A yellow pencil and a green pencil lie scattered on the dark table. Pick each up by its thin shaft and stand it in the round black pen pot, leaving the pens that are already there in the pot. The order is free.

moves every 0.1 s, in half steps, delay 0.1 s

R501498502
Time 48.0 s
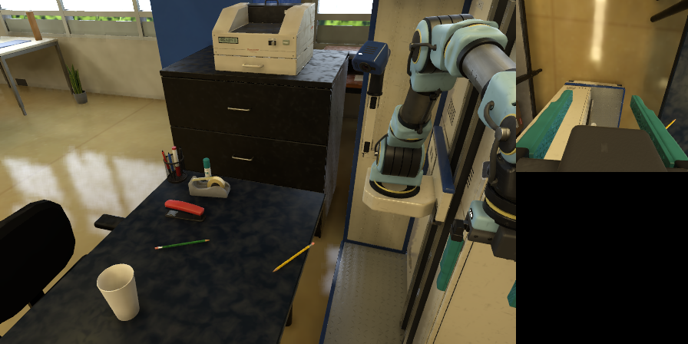C532 R576608337500600501406500534080e588540426

R495500509
R487504519500500500496
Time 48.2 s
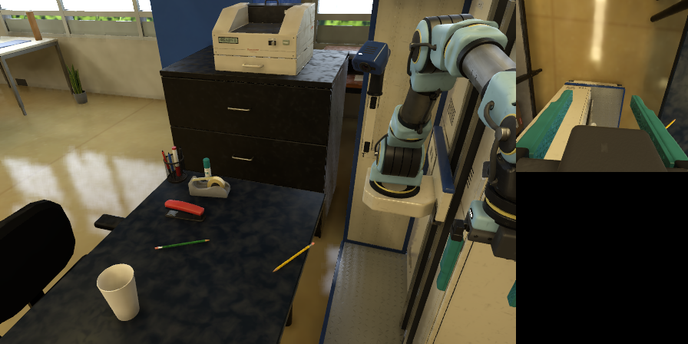C532 R576608338500600501406500534080e588540426

R475510537504502498500
R464518558507506497489
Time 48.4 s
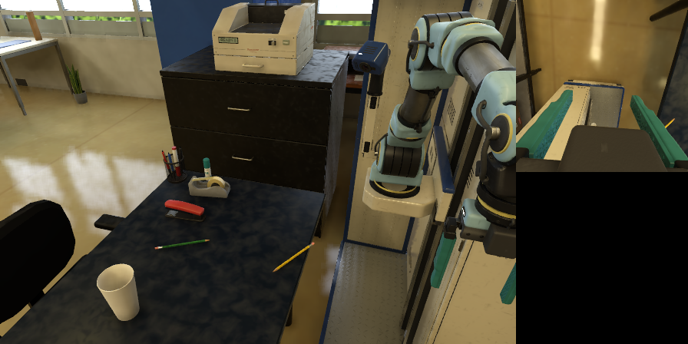C532 R574609340500600501406500535080e587539428

R455526575511510495500
R450532584513510494479
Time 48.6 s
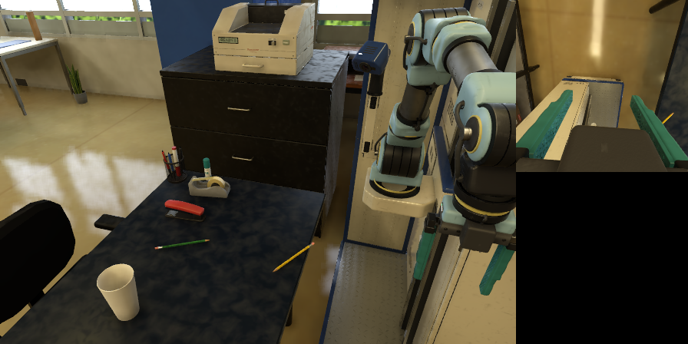C532 R569611347502600504407500537080e587537431

R446538590515512493500
R446540590515512493483
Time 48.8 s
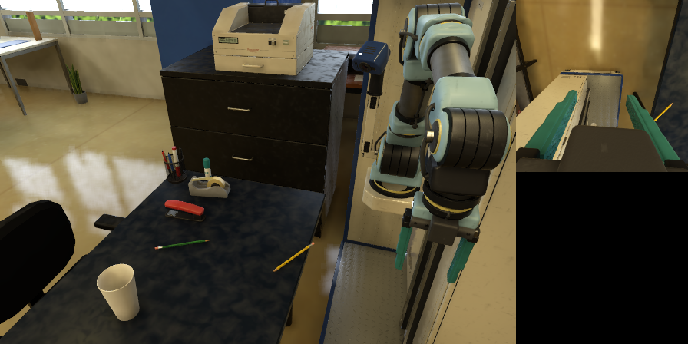C532 R564615356505599509409500541063e585536435

R448542589515512493500
R449544586515512493494
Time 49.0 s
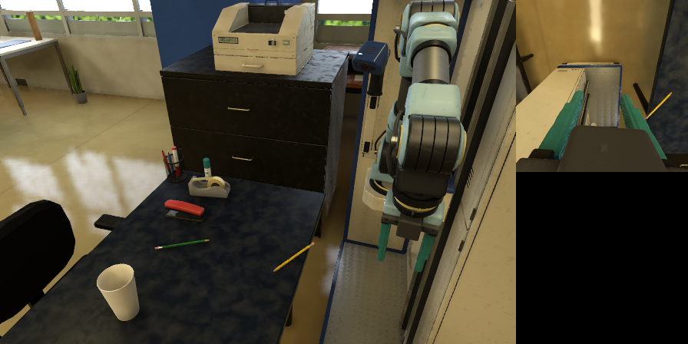C532 R558620366508599514411500545051e584535438

R447546587516512493500
R448548585516512491500
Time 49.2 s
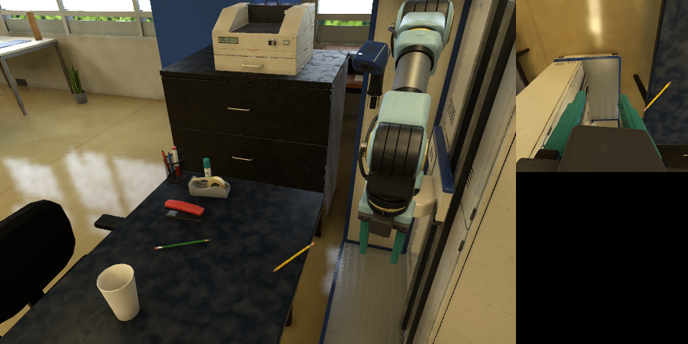C532 R552625375511598519413500549045e582534440

R450550584514512492500
R452550583514512492500
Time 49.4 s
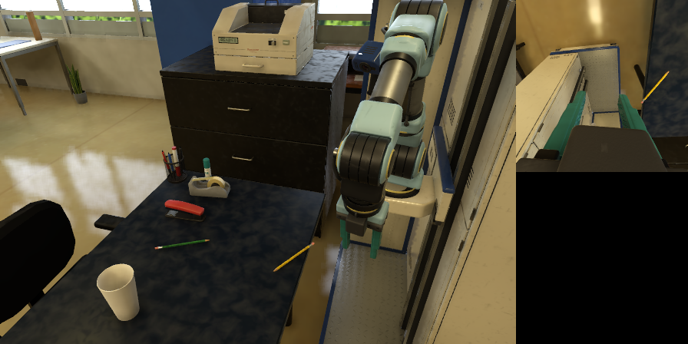C532 R547630384515596524415501553045e580535441

R450552584514512492500
R452556583514512492500
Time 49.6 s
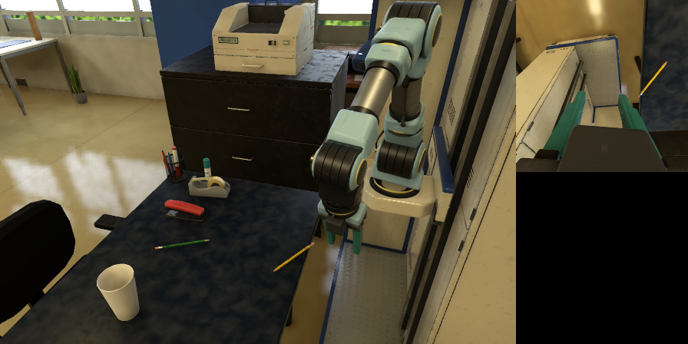C532 R541636393520594528418500557045e577535441

R453558580514512492500
R453558580513512490500
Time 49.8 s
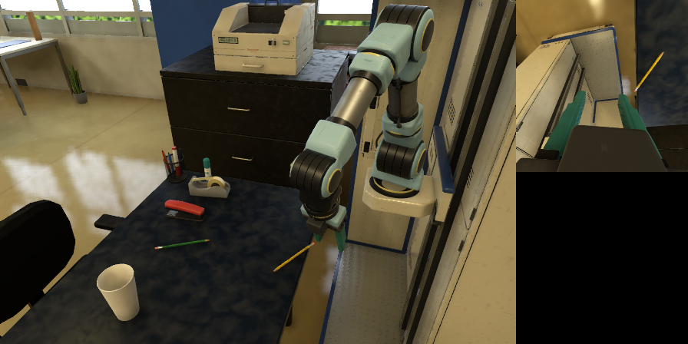C532 R537640400523592530420500560045e573537440

R455560580513512490500
R457562574511510491500
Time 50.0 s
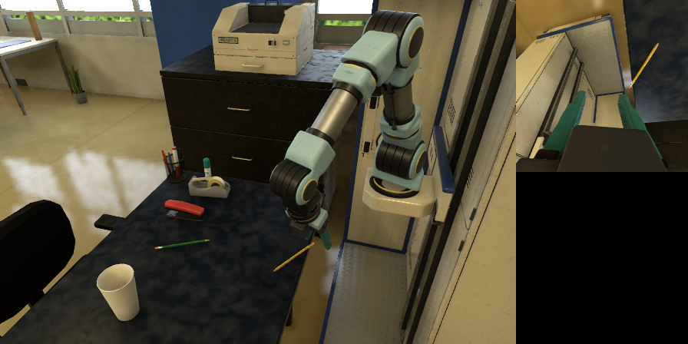C532 R531649410530589534424501565045e567539439

R457566574511510491500
R458568572513512490500
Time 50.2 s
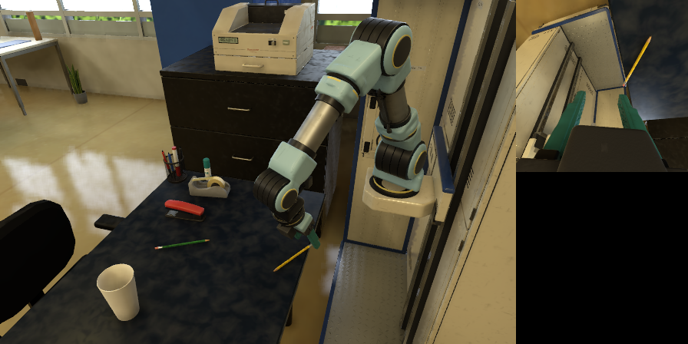C532 R526656418534586537426501567045e561542437

R460572568513512490500
R463574565511512491500
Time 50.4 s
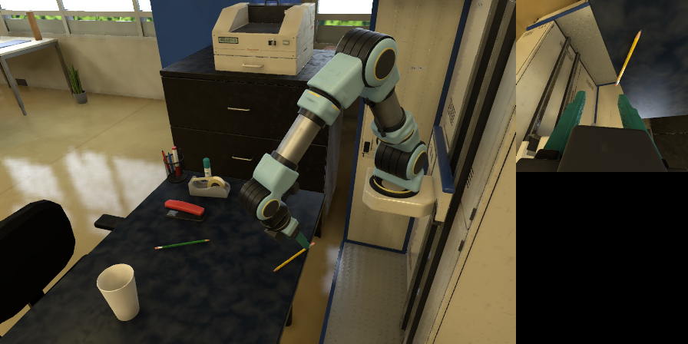C532 R522663426540583539430500571045e554547435

R468574556509510491500
R476570544507508492500
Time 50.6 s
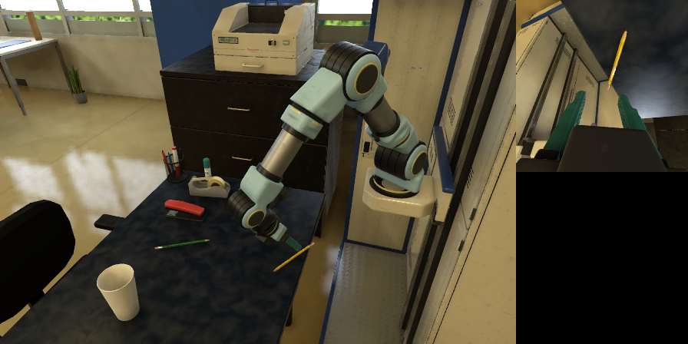C532 R518672433545580540433500574045e546553433

R483558530506506495500
R488542518
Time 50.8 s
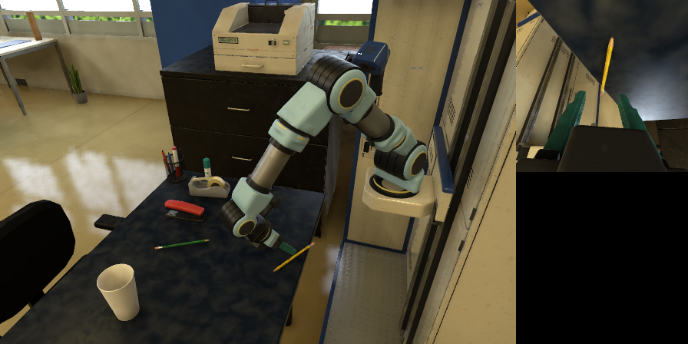C532 R515679437549577541435500576045e539559432

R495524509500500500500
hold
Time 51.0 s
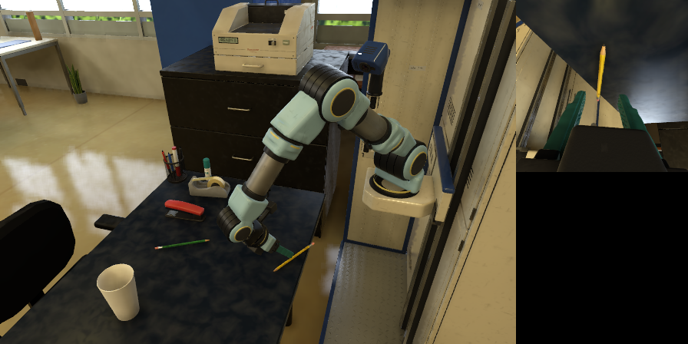C532 R514683438549576542436500577045e536563431

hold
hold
